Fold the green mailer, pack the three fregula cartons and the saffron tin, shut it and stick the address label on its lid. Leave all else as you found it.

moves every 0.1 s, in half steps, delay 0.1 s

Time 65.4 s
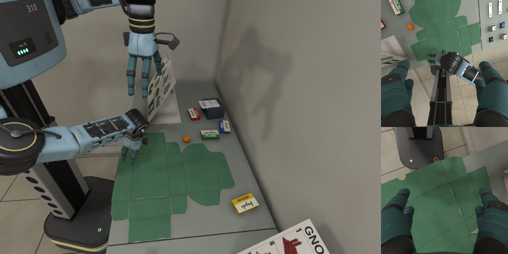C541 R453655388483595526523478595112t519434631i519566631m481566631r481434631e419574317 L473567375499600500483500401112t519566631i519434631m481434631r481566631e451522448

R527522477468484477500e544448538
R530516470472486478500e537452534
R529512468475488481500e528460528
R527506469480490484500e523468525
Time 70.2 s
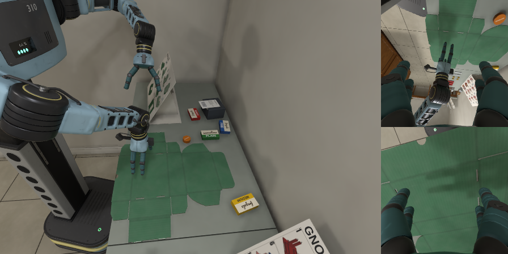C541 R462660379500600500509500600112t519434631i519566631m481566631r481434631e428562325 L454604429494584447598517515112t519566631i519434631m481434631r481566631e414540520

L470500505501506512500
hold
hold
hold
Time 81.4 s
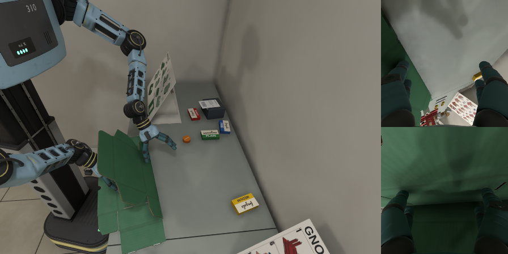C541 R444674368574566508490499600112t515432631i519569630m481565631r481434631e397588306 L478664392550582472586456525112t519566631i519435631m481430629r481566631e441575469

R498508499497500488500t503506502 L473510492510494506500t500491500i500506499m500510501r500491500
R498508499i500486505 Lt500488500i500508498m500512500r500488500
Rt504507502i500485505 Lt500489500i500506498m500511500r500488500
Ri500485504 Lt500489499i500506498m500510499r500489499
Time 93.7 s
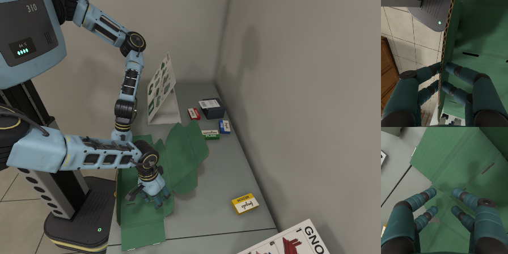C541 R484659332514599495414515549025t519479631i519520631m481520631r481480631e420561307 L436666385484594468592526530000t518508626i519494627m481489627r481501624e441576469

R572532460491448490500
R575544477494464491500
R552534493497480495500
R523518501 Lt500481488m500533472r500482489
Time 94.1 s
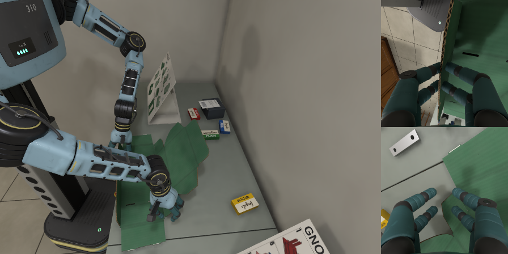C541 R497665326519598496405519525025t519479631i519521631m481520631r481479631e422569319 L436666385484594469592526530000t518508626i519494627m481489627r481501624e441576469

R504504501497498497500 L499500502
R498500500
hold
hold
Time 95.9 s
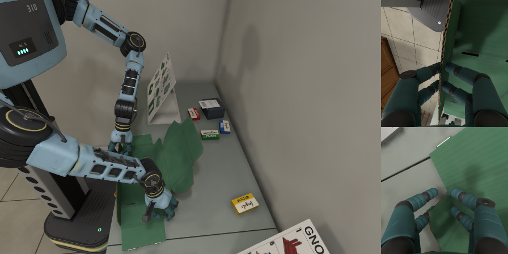C541 R487672330523597494406524524017t519483631i519516630m481516630r481482631e420566310 L436666385484594468592526530000t518507626i519494627m481489627r481501624e441576469

R425470545499500486500t500499500 Lm500534470
R440478564499500486500
R457490576497500486500
R477506584498500490500
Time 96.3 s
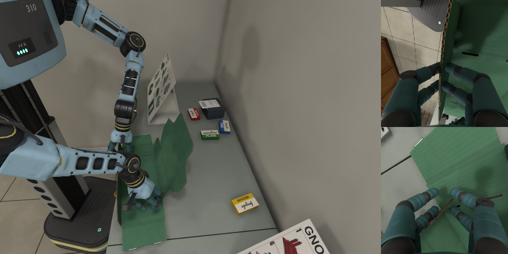C541 R475667337531595492408532524019t519482631i519518631m481518631r481481631e418563304 L435666385484594468592526530000t518507625i519494627m481489627r481502624e441576469

R496520585499500494500
R515532579r500504499 Lt501483490i499522487m500534470
R527538568r500507498 Lt501486491i499525484r499481489
R525528543r500508498 Lt500487492i499526483r499480488
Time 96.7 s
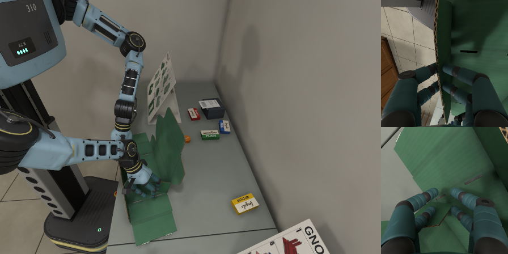C541 R475671351534593491410536524019t519482631i519518631m481519631r481479632e421569315 L436666385484594468592526530000t519503623i519491628m481491627r481503625e441576469

R513508518 Lm500533470
R494472475r500504499
R480442437500498500500i500498499m500498499r500502499e493448428 Lr499480489
R478430409501496506500t500504498i500492497m500492497r500506498 Lt500487493
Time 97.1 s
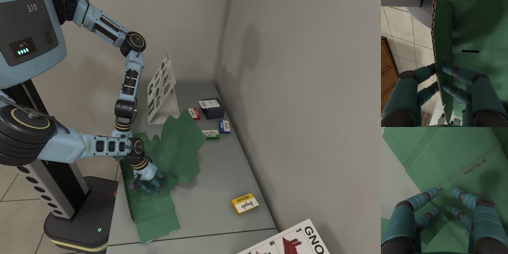C541 R477671352534593491410536523019t519482631i519518631m481519631r481485630e421567312 L436666385484594468592526530000t518503624i519491628m481491627r481503625e441576469

R478434394503494514500t500510497i500483494m500483494r500514495 Li499527482m500533469
R466446389503488522500t500519492i500472486m500472486r500526487
R445458394503484530500t500520491i500471483m500471483r500527484
R417470407504478534500t500498503i500504504m500503504r500497504
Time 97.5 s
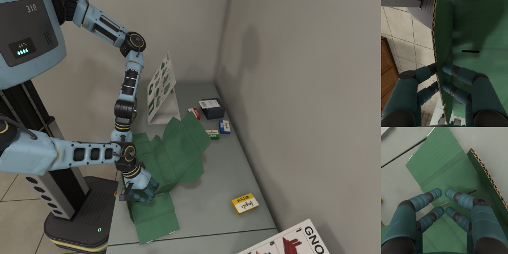C541 R472660335527596494406528519000t519492627i519503626m481506627r481495627e415555297 L436666385484594469592526530000t518504624i519491628m481491627r481503625e441576469

R398478422504476534500i500506505m500504504r500495504e436474431
R384484440504472532500m500504504
R381496453503472530500t500501502i500501503m500500502r500500502
R408534469502478524500t500503501i500498501m500498501r500502501
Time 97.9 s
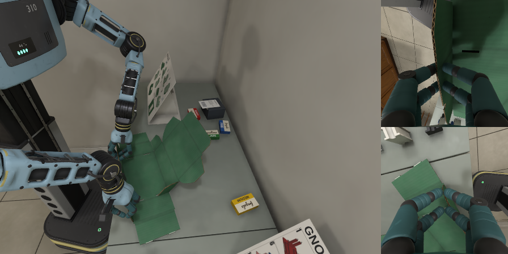C541 R455657322510600499401510505002t519489631i519508630m481509631r481491630e403551285 L436666385484594469592526530000t518504624i519491628m481491627r481503625e441576469

R444570483502486516500t500504500i500497500m500496500r500503500e491542506
R501562496t500503498i500496498m500496498r500504498e516548525
R547530507t500514493i500479489m500479489r500520489
R572502524t500524485i500466475m500466475r500534476
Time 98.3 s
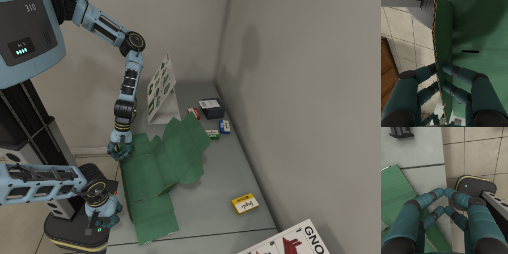C541 R447666318500600501400500497000t519493631i519506631m481507631r481493631e404557288 L435666385484594469592526530000t518504624i519491628m481491627r481503625e441576469

R573492544t500519490i500472482m500472482r500528483 Lt501488493m500534468r499480489
R557490564t500512494i500482490m500482490r500518490
R538492579t500505498i500492496m500492496r500507496
R509494588t500500499i500499499m500499499r500501499 Lt500488493i499528481
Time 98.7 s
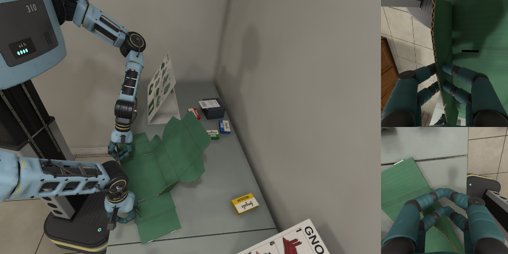C541 R459666326500600501400500497000t519494630i519504630m481505630r481495630e412560295 L436666385484594469592526530000t519504624i519491628m481491627r481503625e441576469

R485498588m500499499r500500499 Li499528481
R455500577t500500499 Lr499480489
R437502571m500500499e506498507 Li500531476m500527481r500474481
R501498498500500500500t500501500i500498499e500502502 L498500500500500500500
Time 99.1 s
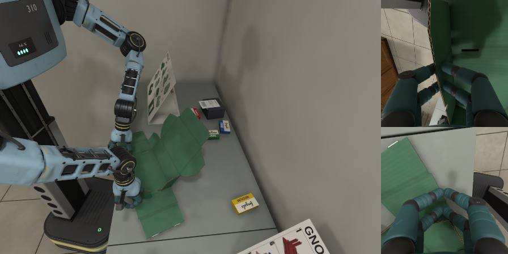C541 R457665338501600499400501497000t519492630i519506630m481503629r481484633e414561298 L435666387484594469591526531000t519502623i519490629m481492626r481505625e440576470

Rt500501500i500500499m500501500r500512496
Rt500498501i500503500m500501500r500504499 Lm500528479r500475482
Rt500497501i500505501m500501500r500499501 Lr500475483
Ri500505501r500497501
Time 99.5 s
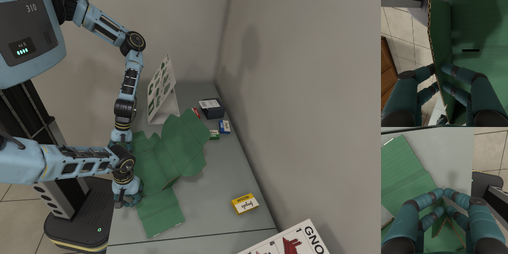C541 R459665336500600499400500497000t519491630i519507630m481511631r481492630e414561298 L435666387484594469591526532000t519502624i519490628m481491627r481504624e440576470

Rm500498500
Ri500501500m500496499r500499500
Rm500495499
Rt500501500i500499500m500494498
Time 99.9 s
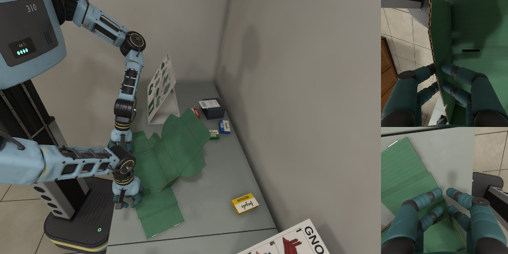C541 R459665336501600499400501497006t519489631i519511631m481513632r481490631e414561298 L435666387484594469591526532000t519502624i519490628m481491627r481504624e440576470

Rm500493498
Rr500501500
Rt500498500i500502500m500496498r500498500
R498498499501494498500m500497498
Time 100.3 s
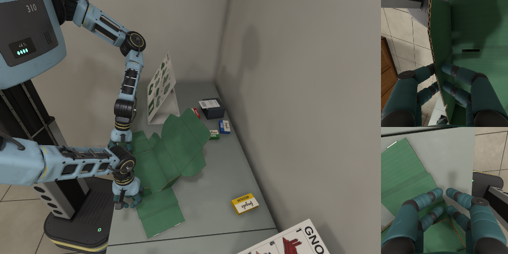C541 R459665336501600499400501497004t519490631i519510631m481511632r481490631e414561298 L435666387484594469591526532000t519502624i519490628m481491627r481504624e440576470

R499498494501486496500t500497500i500503500m500499498r500497500
R499500494502480493500t500496500i500504500m500502498r500496500
R501500498502476491500m500503499 Li500531477m500529478r500476484
R504500501502476491500t500495500i500505500m500507499r500494500
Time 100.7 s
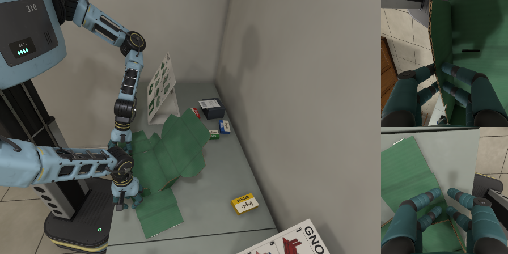C541 R459665335504600501401504487012t519485631i519514631m481512630r481486631e413560297 L435666387484594470591526532000t519502624i519491628m481491627r481503624e440576470

R505500503502476491500t500497500m500506501r500496500
R507500504502476491500t500494500i500506500m500508501r500494500
R508500506502476491500t500497500i500504500m500505501r500496500
R508500506502476491500t500494500i500506500m500507501r500494500
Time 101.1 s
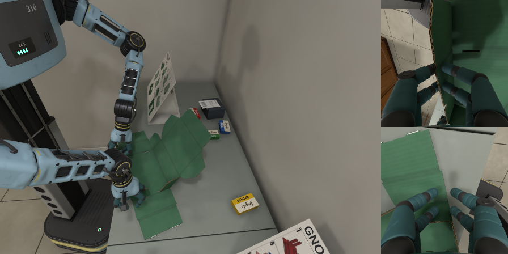C541 R461666336509600503404509472023t519480631i519519631m481519631r481481631e412560296 L435666387484594470591526531000t519502624i519491628m481491627r481503624e440576470

R506500507502478491500t500497500i500504500m500504501r500496500
R508500506504478491500t500494500i500507500m500507500r500494500
R506500507502478493500i500505500m500505500r500495500 Lm500530477r500477485
R501500512502482493500
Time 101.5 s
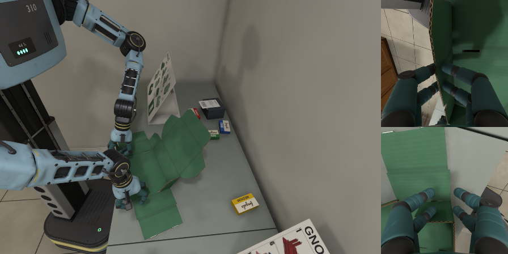C541 R462666337513599506410515460035t519475631i519525631m481525631r481475631e412560296 L435666387484594470591526531000t519502624i519491628m481491627r481503624e440576470

R493498522t499500500i500501500m500501500r500499500
R486498528t500501500i500499500m500499500
R482498529t500503500i500496500m500497500r500503500
R482500527t500504499i500494499m500494499r500506499
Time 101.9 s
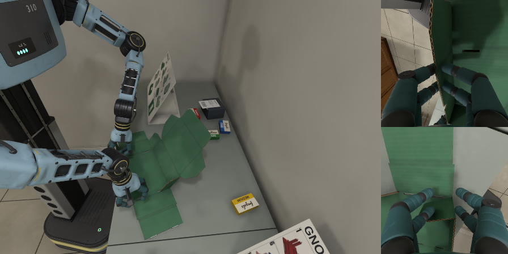C541 R461666340515599507412516456035t519475631i519526631m481526631r481474631e412561296 L435666387484594470591526531000t519502624i519491628m481491627r481503624e440576470

R480500526t500509497i500486496m500486496r500514496
R481500521t500513496i500481493m500480493r500520493
R480500517t500512496i500481493m500479492r500520492e505498505 Li500530478m500530476
R481500515i500488496m500483494r500514495
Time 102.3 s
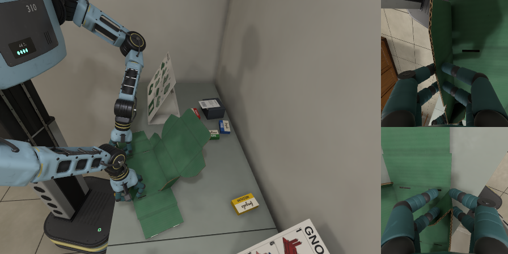C541 R458666344515599507412516456006t519487628i519509626m481515628r481489627e412561297 L435666387484594469591526532000t519502624i519490628m481491627r481503624e440576470

R484498512t500503499i500495498m500488495r500508497
R486498512i500499500m500491497r500504499 Lr500477486
R484500510r500504498 Lm500530475r500478486
R486500510
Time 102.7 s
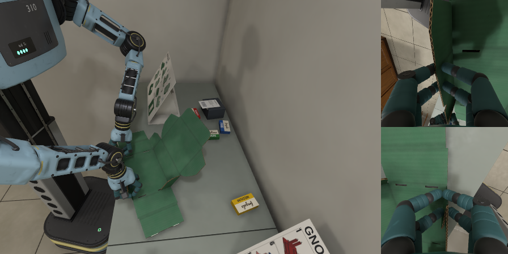C541 R456666345515599507412516456000t519489627i519504625m481511627r481492626e412561296 L435666388484594470591526532000t519502624i519491628m481491627r481503624e440576471

R488500509t500502499i500498499m500489495r500507496 L499498496
Rt500504499i500494498m500486494r500511495
Rt500509498i500491497m500483493r500515494
Rt500507499i500493498m500485494r500513495
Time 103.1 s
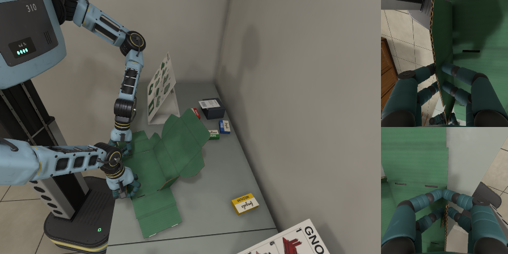C541 R455666345515599507412516456000t519491627i519503625m481510627r481492627e412561296 L434666388484594470591526531000t519503624i519491628m481491627r481503624e440576471

Rt500500502i500502502m500494499r500504500
Rt500493503i500510505m500503502r500495503
Ri500510504r500495502
Rt500496501i500507503m500500499r500498501
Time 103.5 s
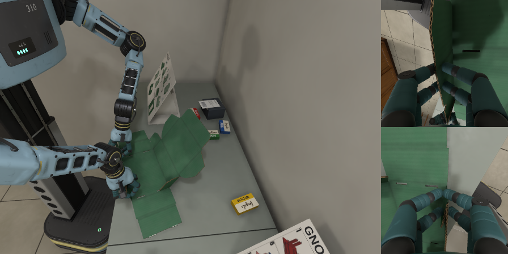C541 R455666345515599507412516456004t518487630i519508628m481513630r481489629e412561296 L434667388484594470591526531000t519503624i519491628m481491627r481503624e440576471

Rt500506497i500495497m500489495r500509496 Lm500531474r500479487
Rt500513494i500485492m500479490r500519490
Ri500485491m500480490r500519490
Rt500509497i500487494m500481491r500517492
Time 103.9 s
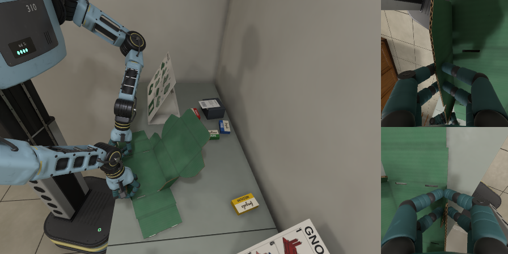C541 R455666345515599507412516456000t518493627i519505626m481510628r481491628e412561296 L435666388484594470591526531000t519503624i519491628m481491627r481503624e440576471

Rt500501501i500496499m500491497r500508497
Rt500495503i500506503m500501501r500499501
R498488509t500493503i500507503m500502501r500498501
R500464510t500492502i500509503m500504501r500495502
R505442511t500489502i500513503m500509501r500489502
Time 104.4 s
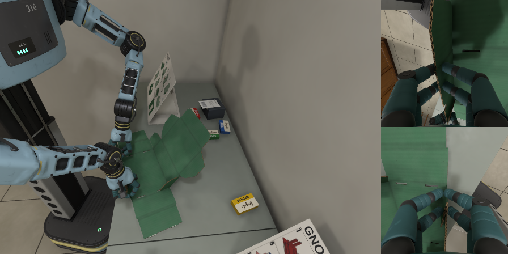C541 R455665345515599507412516456004t518488630i519509628m481513630r481489629e412560296 L434666388484594470591526531000t519503624i519491628m481491627r481503624e440576471

R507430513t500490501i500513502m500509501r500488502 Li500529479m500531473r500479488
R515434509500510502500t500489501i500512501m500511501r500487501 L498500500499502502500
R522446507501530504500t500493500i500509500m500509500 L501500504496502509500
R529462507501550506500i500505500m500505500r500495500 L505500505493500514500
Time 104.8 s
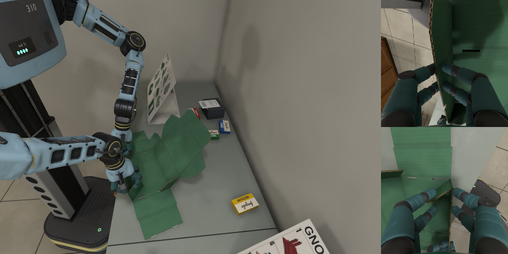C541 R457654347515599507410516459031t518476631i519523631m481523631r481477631e412555294 L435666387483594469591527531000t519503624i519491628m481491627r481504625e440576471

R532478506502564508500i500501500 L508500506492500516500
R534492506502572508500 L510500506492500516500
R534498506502574508500 L510498506492500516500
R535500508502576508500e522512532 L507498504491500515500
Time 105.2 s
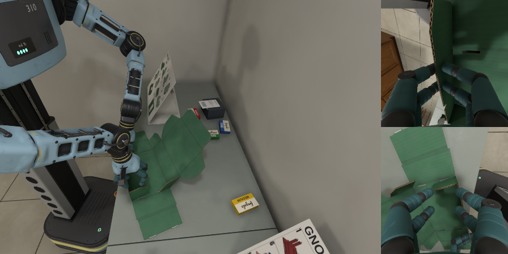C541 R463651348512599503401512496036t518474631i519526631m481526631r481473631e415556297 L436666388474590465588536530000t519503624i519491628m481491627r481503625e440577472

R535502508502576508500e523512534
R534504506502574508500e521514534
R534502506501574506500e519516535
R534502506501574506500e517516535
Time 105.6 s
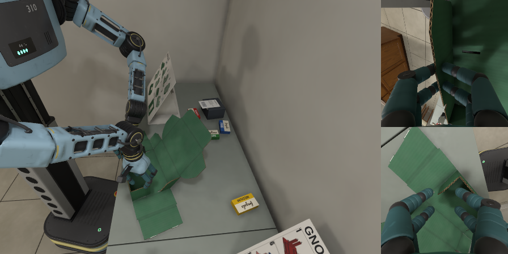C541 R469652349507600500409506541036t518474631i519526631m481526631r481473631e418559303 L437666388470588463586542528000t519503624i519491628m481491627r481504625e439577472

R534502506503574505500e517516535 Lt500488493i499529480m500532472
R534504506502574508500e518516541
R536502505502574508500
R530502505501564506500
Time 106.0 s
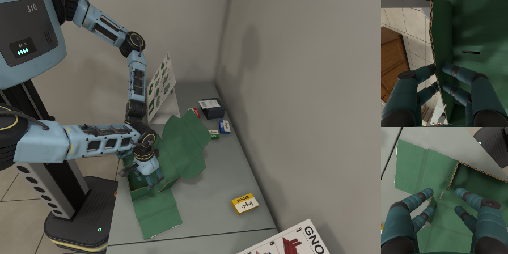C541 R475653350502600499436502577036t518474631i519526631m481526631r481473631e422562310 L437666388470588463586542528000t519503624i519491628m481491627r481503625e439577472

R517500504500540502500
hold
hold
hold
